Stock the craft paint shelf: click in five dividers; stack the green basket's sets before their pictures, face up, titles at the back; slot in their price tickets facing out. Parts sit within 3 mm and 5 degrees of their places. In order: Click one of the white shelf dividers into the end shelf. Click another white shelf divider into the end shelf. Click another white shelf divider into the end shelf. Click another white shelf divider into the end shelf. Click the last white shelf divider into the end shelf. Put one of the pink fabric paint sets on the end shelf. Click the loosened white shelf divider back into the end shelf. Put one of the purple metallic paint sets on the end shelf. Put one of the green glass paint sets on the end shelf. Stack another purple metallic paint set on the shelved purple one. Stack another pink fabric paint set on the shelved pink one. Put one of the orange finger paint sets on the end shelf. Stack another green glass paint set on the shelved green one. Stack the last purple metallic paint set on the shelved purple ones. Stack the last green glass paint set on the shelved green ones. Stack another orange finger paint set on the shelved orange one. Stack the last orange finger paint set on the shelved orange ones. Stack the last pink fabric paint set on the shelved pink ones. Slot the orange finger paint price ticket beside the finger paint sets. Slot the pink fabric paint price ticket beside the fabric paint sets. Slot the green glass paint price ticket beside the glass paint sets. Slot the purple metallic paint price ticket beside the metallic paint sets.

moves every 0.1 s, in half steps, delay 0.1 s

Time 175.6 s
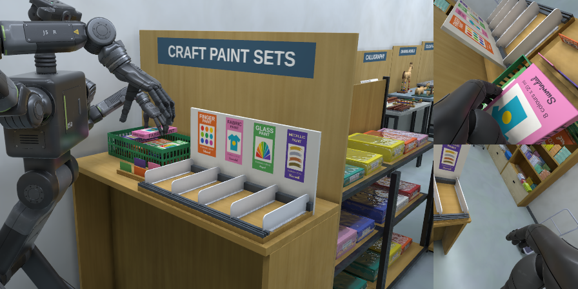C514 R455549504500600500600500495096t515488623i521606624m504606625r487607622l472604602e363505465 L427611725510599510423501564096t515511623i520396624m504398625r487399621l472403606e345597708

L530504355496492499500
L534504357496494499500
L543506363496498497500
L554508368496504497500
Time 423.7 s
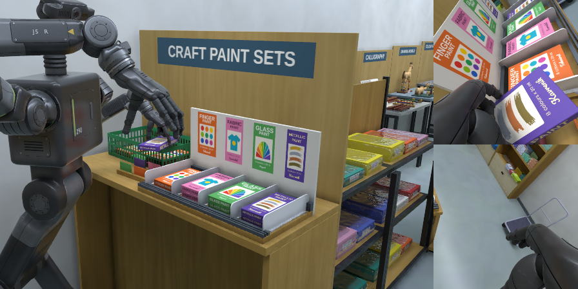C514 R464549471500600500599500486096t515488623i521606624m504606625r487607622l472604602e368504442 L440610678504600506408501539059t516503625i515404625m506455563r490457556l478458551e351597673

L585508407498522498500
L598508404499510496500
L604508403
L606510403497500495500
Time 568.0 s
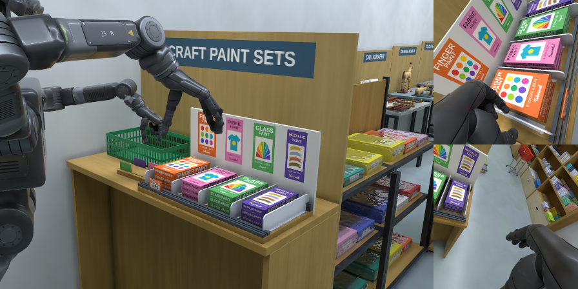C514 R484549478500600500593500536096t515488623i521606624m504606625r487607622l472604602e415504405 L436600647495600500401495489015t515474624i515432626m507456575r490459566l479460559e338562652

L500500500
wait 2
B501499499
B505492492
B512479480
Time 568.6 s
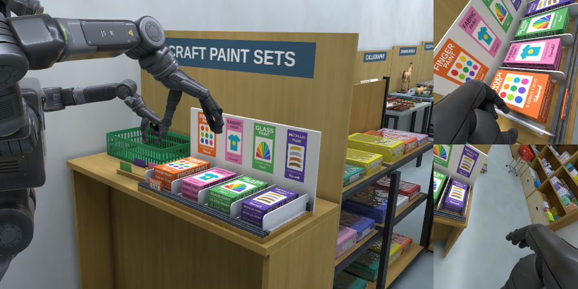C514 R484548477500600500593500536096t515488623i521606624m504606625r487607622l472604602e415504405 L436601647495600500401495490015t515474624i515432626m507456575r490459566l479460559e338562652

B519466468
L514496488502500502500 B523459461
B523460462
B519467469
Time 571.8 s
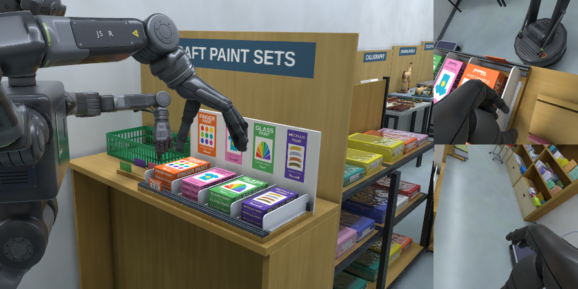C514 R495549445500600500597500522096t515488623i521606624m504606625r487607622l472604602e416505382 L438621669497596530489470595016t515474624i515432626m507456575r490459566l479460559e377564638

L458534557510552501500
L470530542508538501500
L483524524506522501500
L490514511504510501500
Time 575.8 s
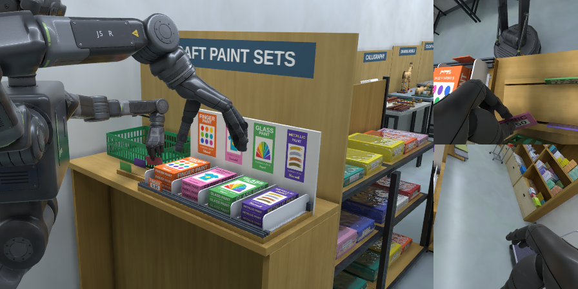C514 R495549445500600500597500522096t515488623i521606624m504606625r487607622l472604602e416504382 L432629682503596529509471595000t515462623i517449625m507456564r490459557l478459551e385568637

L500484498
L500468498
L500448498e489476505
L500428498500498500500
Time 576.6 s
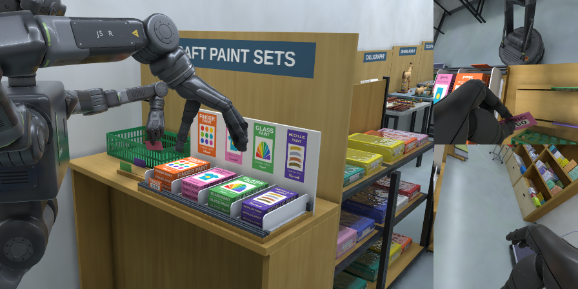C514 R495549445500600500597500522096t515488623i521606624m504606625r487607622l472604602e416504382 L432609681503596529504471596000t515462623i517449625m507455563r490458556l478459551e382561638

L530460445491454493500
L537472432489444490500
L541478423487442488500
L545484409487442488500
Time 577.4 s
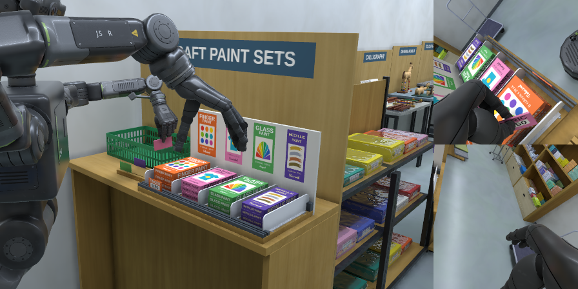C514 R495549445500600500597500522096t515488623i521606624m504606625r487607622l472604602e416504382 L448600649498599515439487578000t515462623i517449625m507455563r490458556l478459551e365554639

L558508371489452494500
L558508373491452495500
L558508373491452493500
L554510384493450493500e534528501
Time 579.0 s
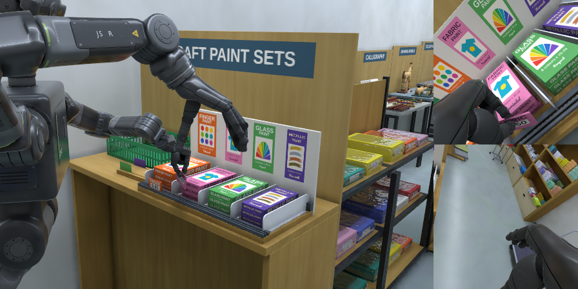C514 R495549444500600500597500522096t515488623i521606624m504606625r487607622l472604602e416504382 L469618598506599511427512432000t515462623i517449625m507455563r490458556l478459551e390582631

L501536492506462499500
L501530496504476501500
L500524500
L500514502
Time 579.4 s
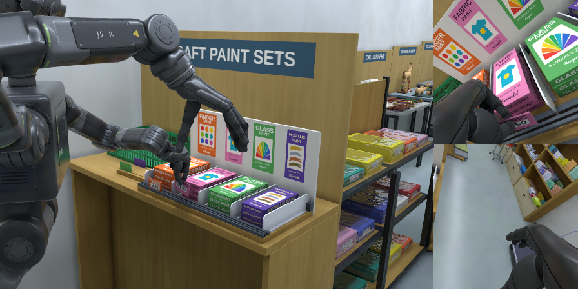C514 R495549444500600500597500522096t515488623i521606624m504606625r487607622l472604602e416504382 L470624597504599516446515417000t515462623i517449625m507455563r490458556l478459551e398591624

hold
hold
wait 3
L498500502
hold
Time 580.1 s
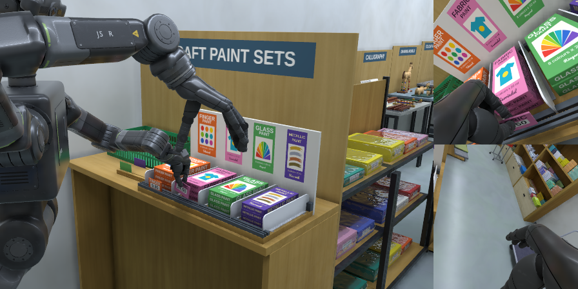C514 R495549444500600500597500522096t515488623i521606624m504606625r487607622l472604602e416504382 L470626597503599516446515417000t515462623i517449625m507455563r490458556l478459551e398592623

hold
hold
L500504502
L500508502
L498512500e497496504
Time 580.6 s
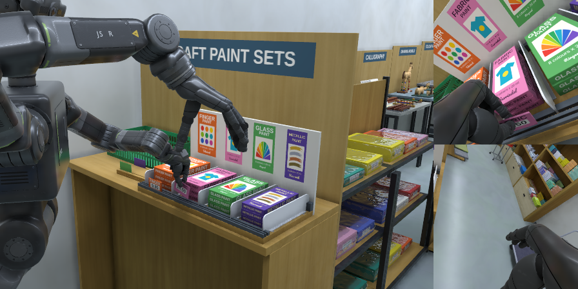C514 R495549444500600500597500522096t515488623i521606624m504606625r487607622l472604602e416504382 L469626597503599516446515417000t515462623i517449625m507455563r490458556l478459551e398592623

L498510500500502498500e497496504
L498510500
L500508500
L500506502t503490497r500499499
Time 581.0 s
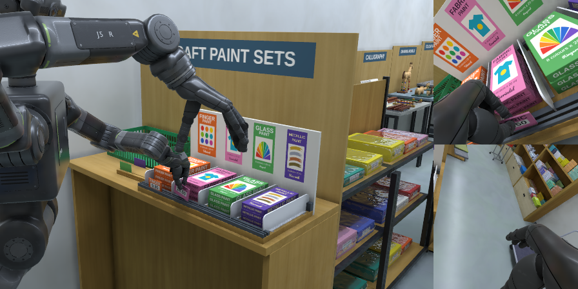C514 R495549444500600500597500522096t515488623i521606624m504606625r487607622l472604602e416505382 L469628597504599516445516418000t515462623i517449625m507455563r490458556l478459551e397592624

L502504502
L503502505
L503502505
L502504502
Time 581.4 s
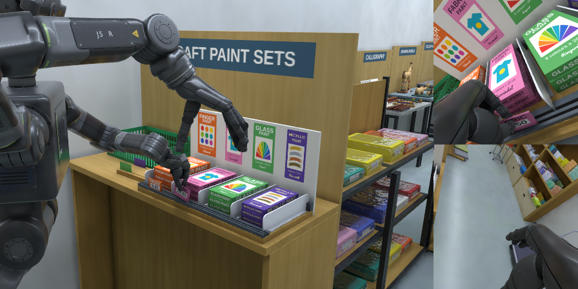C514 R495549444500600500597500522096t515488623i521606624m504606625r487607622l472604602e416505382 L470629597504599516445516418000t516462624i517449625m507455563r490457556l478458551e397592624

L498506500498500500500
L496508501495500495500
L495508503491498491500
L495510505488498486500
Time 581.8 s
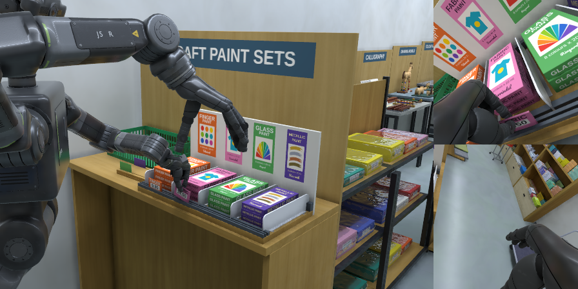C514 R495549444500600500597500522096t515488623i521606624m504606625r487607622l472604602e416505382 L470631597505599514445515418000t516462624i517449626m507455563r490457556l478458551e396593624

L495510505484500482500
L495508505484500484500
L495506505487500488500
L497504504493500493500
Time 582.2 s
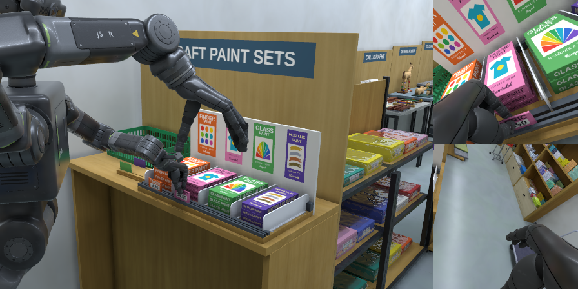C514 R495549444500600500597500522096t515488623i521606624m504606625r487607622l472604602e416505382 L469633598516599505447513416000t516462624i517449626m507455563r490457556l478458551e389591626

L500504502
L500504500
L500506500
hold
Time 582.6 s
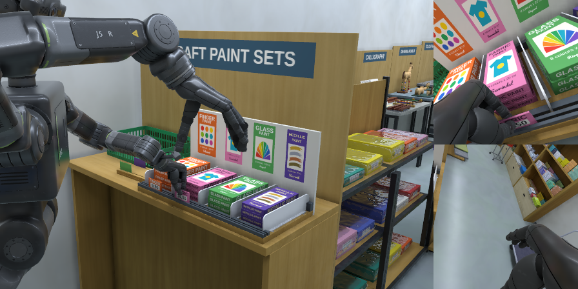C514 R495549444500600500597500522096t515488623i521606624m504606625r487607622l472604602e416505382 L469634598519598502448512416000t516462624i517449626m507455563r490457556l478458551e386591627

hold
Lt501493498i501508497
L502500500t500498499i500503499
Lt500501500i500499500
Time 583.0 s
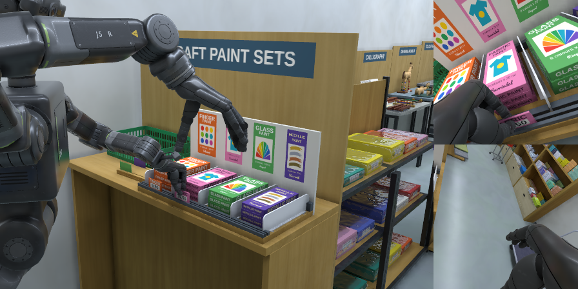C514 R495549444500600500597500522096t515488623i521606624m504606625r487607622l472604602e416505382 L469634598519598502448512416000t516462624i517449626m507455563r490457556l478458551e386591627

Lt500501500i500499500
Lt501502500i500498500
L500498500t501502500i500498500
L500488500t500506500i499493499m500500502r500501501l500501501
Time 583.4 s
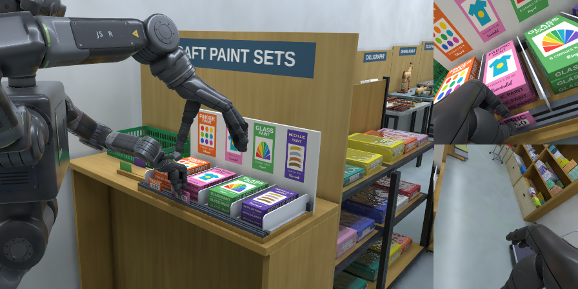C514 R495549444500600500597500522096t515488623i521606624m504606625r487607622l472604602e416505382 L469634598519598502448512416000t516464624i517447626m507455563r490457556l478458551e386591627

L500476500t500507501i499491500r500501502
L500462502t499505501m500501507r500502506l500501504
L500456502t499501500m500503506r500501504
L500468500m500501507l501501506
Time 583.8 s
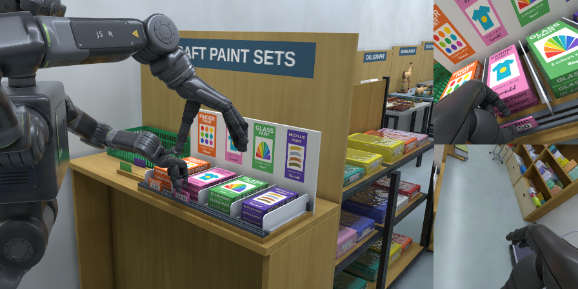C514 R495549444500600500597500522096t515488623i521606624m504606625r487607622l472604602e416505382 L469629598519598502448512416009t515470624i516438626m507456567r490459559l478460553e387590628

L500484500t500499500m499500505r500502503
Lr500502504l501501504
Lm500500502l500500502
hold
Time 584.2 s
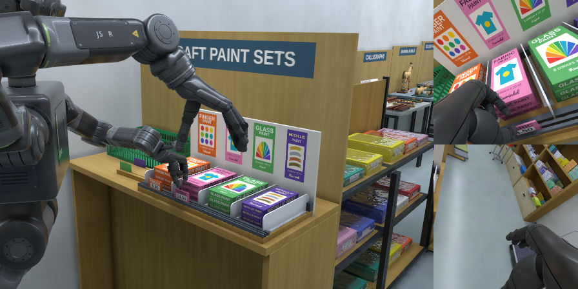C514 R495549444500600500597500522096t515488623i521606624m504606625r487607622l472604602e416505382 L469626598519598502448512416008t515469624i516437626m506457573r490461564l479461559e388589628

L500500500m500500501r500499501l500500501
hold
Lr500499501
hold
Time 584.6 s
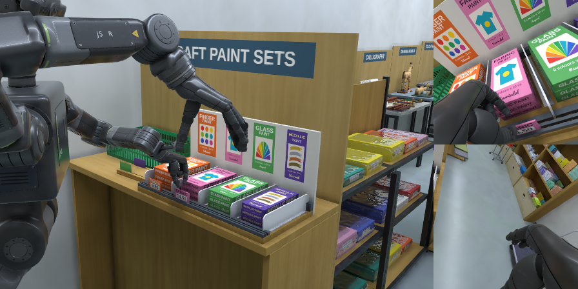C514 R495549444500600500597500522096t515488623i521606624m504606625r487607622l472604602e416505382 L469626598519598502448512416007t515469624i516437626m506457574r491460565l479461560e388589628

hold
hold
hold
hold
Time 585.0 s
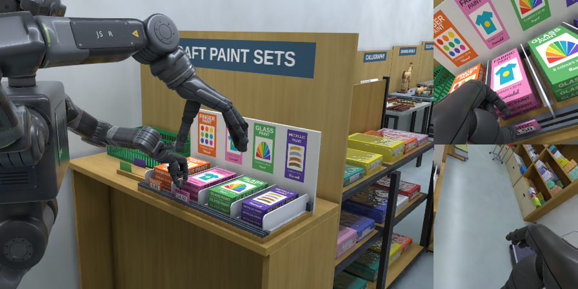C514 R495549444500600500597500522096t515488623i521606624m504606625r487607622l472604602e416505382 L469626598519598502448512416007t515469624i516437626m506457574r490460566l479461560e388589628

hold
hold
hold
hold
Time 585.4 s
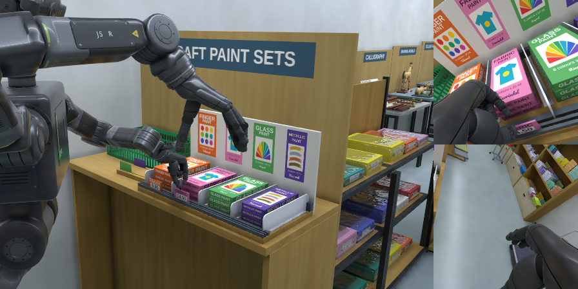C514 R495549444500600500597500522096t515488623i521606624m504606625r487607622l472604602e416505382 L469626598519598502448512416007t515469624i516437626m506457574r490460566l479461560e388589628

L500492500t500503500i499497500
L502484502500504500500t500506500i499495500
L504474503500512502500t500505500i499495500
L505470505500522502500e487464520
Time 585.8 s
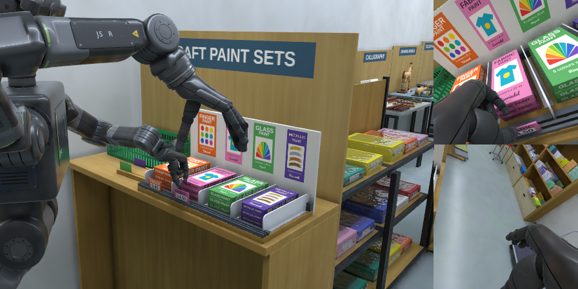C514 R495549444500600500597500522096t515488623i521606624m504606625r487607622l472604602e416505382 L469624598518598502446512417013t515473624i515434626m506457574r490460566l479461560e388589628

L507470509499536504500
L511474512499548506500
L512480514497560506500
L514484514497566506500
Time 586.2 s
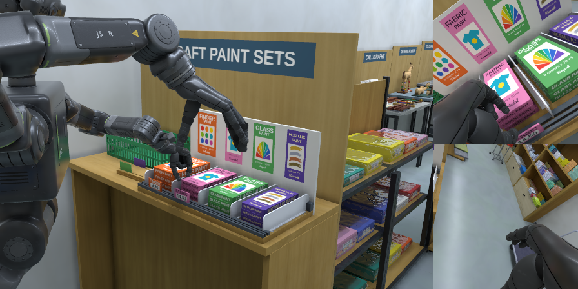C514 R495549444500600500597500522096t515488623i521606624m504606625r487607622l472604602e416504382 L471619599515599497426509434015t515474624i515432626m506457574r490460566l479461560e384580633

L514488514499568508500
L516488514499568508500
L516490512499568506500
L516488512499568506500
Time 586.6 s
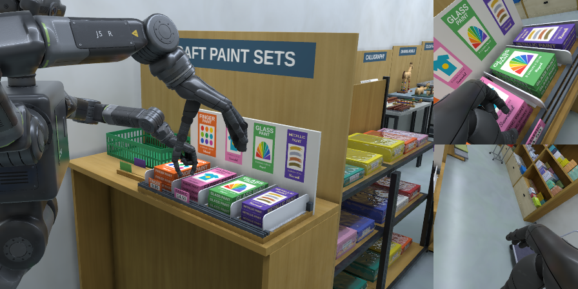C514 R495549444500600500597500522096t515488623i521606624m504606625r487607622l472604602e416505382 L473617602506599491403504474015t515474624i515432626m506457574r490460566l479461560e377570637

L515488510499560504500
L513490510502550502500
L507494505502538502500
L504496503500524502500
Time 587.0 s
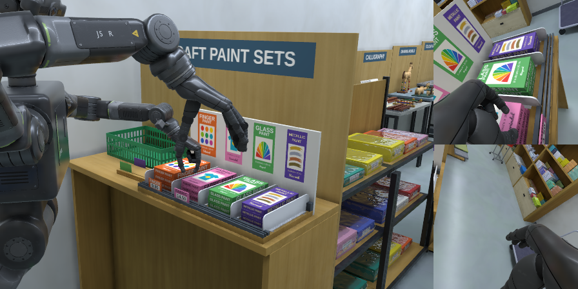C514 R495549444500600500597500522096t515488623i521606624m504606625r487607622l472604602e416505382 L476615604500600490401501513015t515474624i515432626m506457574r490460566l479461560e377568637

L502498500500512500500
L500498500500504500500
L500498500
hold
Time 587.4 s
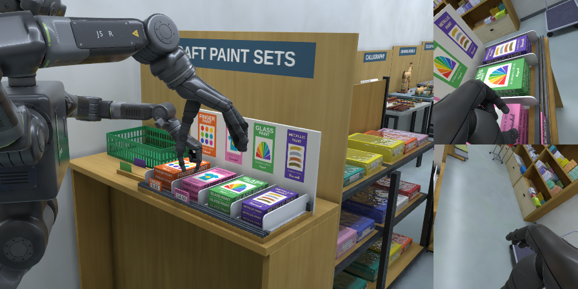C514 R495549444500600500597500522096t515488623i521606624m504606625r487607622l472604602e416505382 L476615604499600490402501521015t515474624i515432626m506457574r490460566l479461560e379568637

hold
B498502495
B493508481
B488516463
B484521452
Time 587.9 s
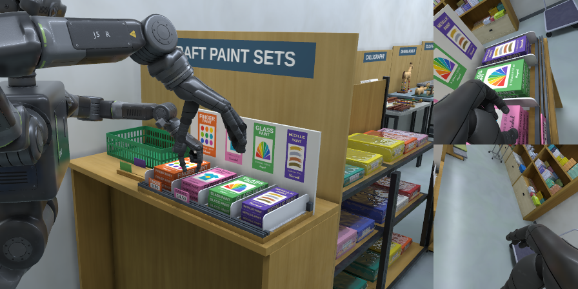C514 R494549442499600500598501520096t515488623i521606624m504606625r487607622l472604602e412504383 L478615603498600491403500523015t515474624i515432626m506457574r490460566l479461560e380568638

B484520454
B489514468
B495507486
hold
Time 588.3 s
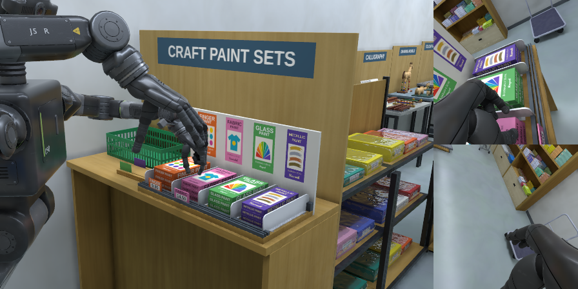C514 R475548437500600500600500508096t515488623i521606624m504606625r487607622l472604602e389504387 L480614598498600490406501535015t515474624i515432626m506457574r490460566l479461560e390568644

hold
hold
hold
hold
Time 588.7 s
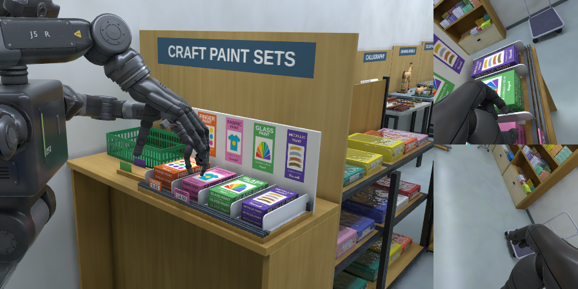C514 R477549435499600500600501507096t515488623i521606624m504606625r487607622l472604602e389505387 L482615596497600491406500535015t515474624i515432626m506457574r490460566l479461560e390568644

hold
hold
hold
hold
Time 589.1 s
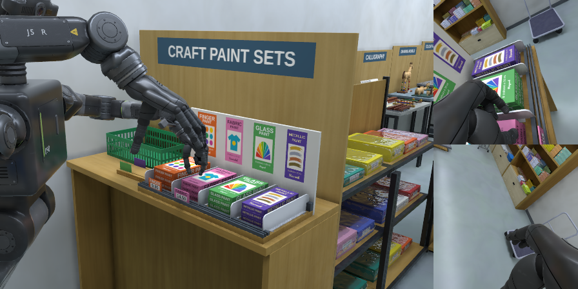C514 R476548437500600500600500507096t515488623i521606624m504606625r487607622l472604602e389504387 L481615597497600491406501535015t515474624i515432626m506457574r490460566l479461560e390568645

hold
L491498509500504500500
L477496521500510500500
L454492540502520500500
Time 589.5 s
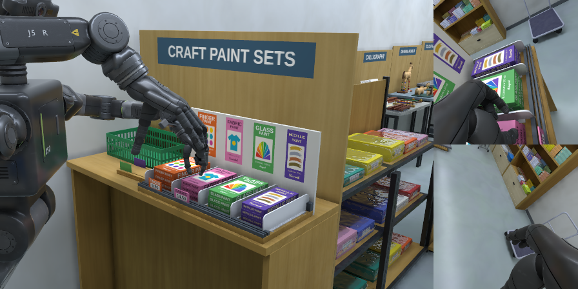C514 R476549436500600500600500507096t515488623i521606624m504606625r487607622l472604602e389504387 L481615597497600491407500536015t515474624i515432626m506457574r490460566l479461560e389568645

L434490558504530501500
L415486577504540501500
L403486588504544501500
L400490593504548501500
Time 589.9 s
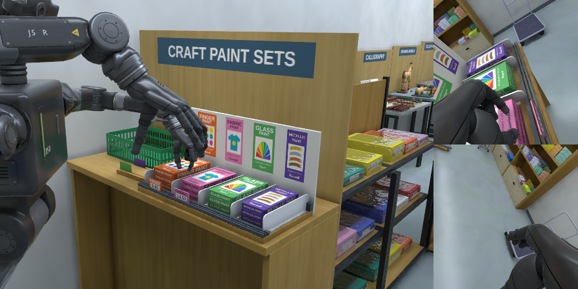C514 R476549436500600500600500507096t515488623i521606624m504606625r487607622l472604602e389505387 L469613608495600494415499553015t515474624i515432626m506457574r490460566l479461560e378557648

L400498597504550501500
L404506598502554500500
L406514600504554501500
L407520602504556501500
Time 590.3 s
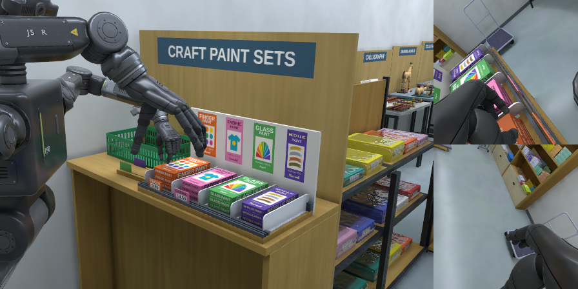C514 R476549436500600500600500507096t515488623i521606624m504606625r487607622l472604602e389505387 L449612628494600498437498578015t515474624i515432626m506457574r490460566l479461560e366542648

L405522604504558501500
L407524604504558501500
L407524602504558501500
L407528604504562499500
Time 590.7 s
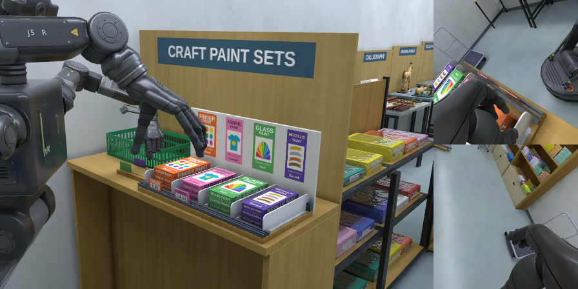C514 R476549436500600500600500507096t515488623i521606624m504606625r487607622l472604602e389505387 L430616648496600503471496596015t515474624i515432626m506457574r490460566l479461560e363538647

L409530605504566499500
L411532603504566499500
L418532596504562501500
L431532579504552501500
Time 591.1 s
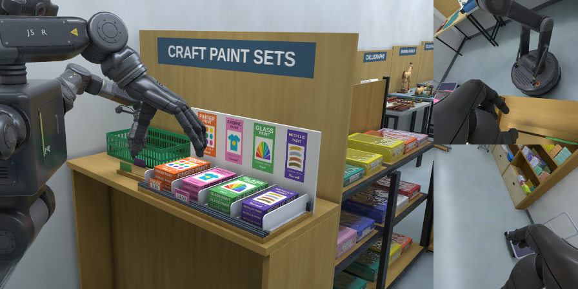C514 R476549436500600500600500507096t515488623i521606624m504606625r487607622l472604602e389505387 L413622669501600506513494599015t515474624i515432626m506457574r490460566l479461560e365542648

L450532558504540501500
L469526534502524500500
L488518515502512502500
L497508504502504502500
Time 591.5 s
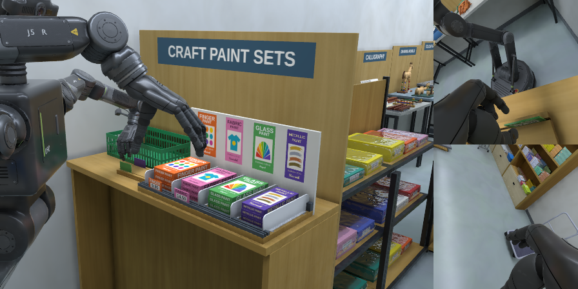C514 R476548437500600500600500507096t515488623i521606624m504606625r487607622l472604602e389505387 L402628682504600507540492591015t515474624i515432626m506457574r490460566l479461560e368547648

hold
hold
hold
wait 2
L503498496
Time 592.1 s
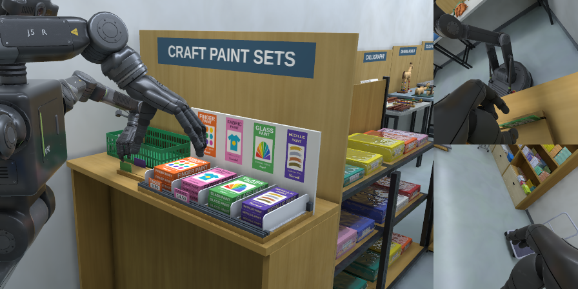C514 R476549437500600500600500507096t515488623i521606624m504606625r487607622l472604602e389505387 L401629683503600507542492591015t515474624i515432626m506457574r490460566l479461560e369548648

hold
hold
hold
L501508494508484497500t500494500i500506500
L501520492513470496500
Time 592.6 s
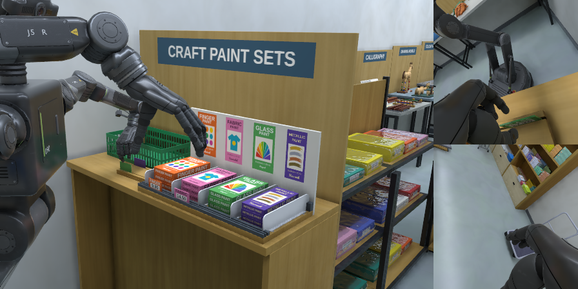C514 R476549437500600500600500507096t515488623i521606624m504606625r487607622l472604602e389504387 L401630683503600507542492591015t515474624i515432626m506457574r490460566l479461560e369548648

L499528494511474495500t500494500i501507500
L501528496t500495500i501507500
L502522498t500496500i501506500
L504512499t500496500i501507500
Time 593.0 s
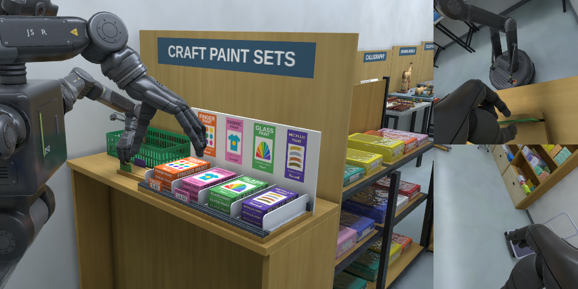C514 R476549436500600500600500507096t515488623i521606624m504606625r487607622l472604602e389504387 L401635682504599514528485595005t515468624i516440626m506457574r490460566l479461560e367546648

L502504498t500496500i501507500
Lt500495500i501506499
Lt500495500i500504499
Lt500497499i500504499
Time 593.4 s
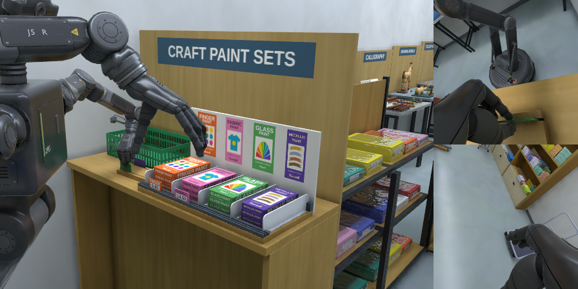C514 R476549437500600500600500507096t515488623i521606624m504606625r487607622l472604602e389504387 L401637682505599514528485595000t515464625i517447626m506457574r490460566l479461560e368547648

L502494498t501494497i501508497m500500498r500500499l500500498
L502490498t501490496i502513495m500500497r500500497l501500497
L502482498t501489496m500500497
L502474498t502488496m500500497r500500497l501499497
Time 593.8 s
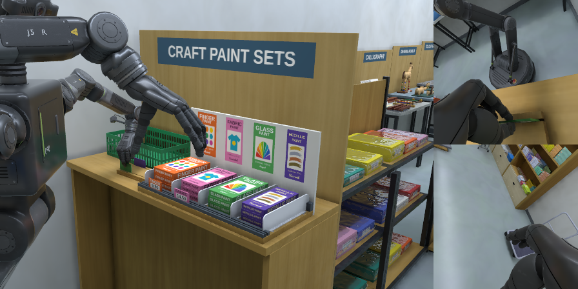C514 R476549437500600500600500507096t515488623i521606624m504606625r487607622l472604602e389504387 L401636682504599514528485595000t515463624i517449625m506457573r490460565l479461558e368546648

L502464498m500500497r500500497
L502460498m500500497l500500498
L500470498m500500497r500500497l500500498
hold
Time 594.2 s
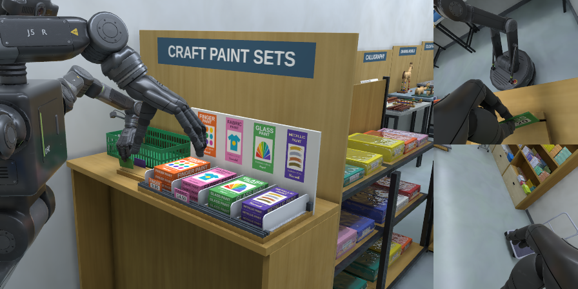C514 R476549437500600500600500507096t515488623i521606624m504606625r487607622l472604602e389504387 L401630682505599514528485595000t515462624i517449625m506457569r491460561l479460555e366543648

L502496498m500500497r499500497l500499498
hold
Lm500500497r500499498l500499498
hold
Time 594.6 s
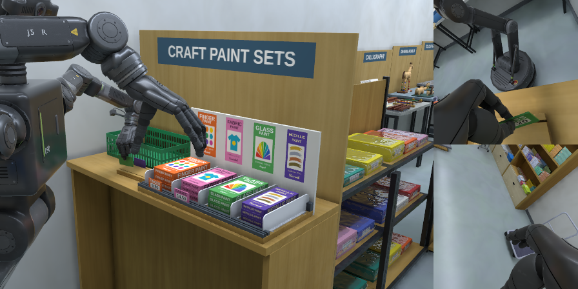C514 R476549437500600500600500507096t515488623i521606624m504606625r487607622l472604602e389504387 L401629682505599514528485595000t515462624i517449625m506456566r490460558l479459553e365542648

Le494510501
Lm500499499r499499499l500499499
Le490514501
hold
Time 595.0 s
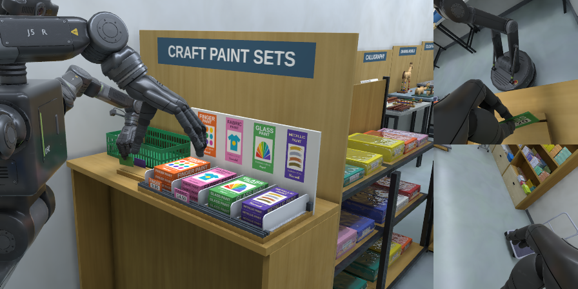C514 R476548436500600500600500507096t515488623i521606624m504606625r487607622l472604602e389504387 L401629682505599514528485595000t515462624i517449625m506456564r490459557l478459551e365543648

Lm500499499r500498499e492512501
hold
Le492512501
hold
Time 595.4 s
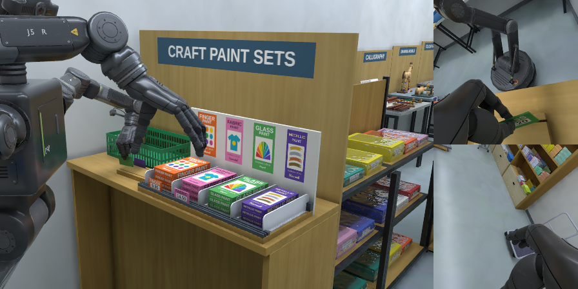C514 R476548437500600500600500507096t515488623i521606624m504606625r487607622l472604602e389504387 L401629682505599514528485595000t515462624i517449625m506455563r490457556l478458551e363545648

Le492512501
hold
hold
hold
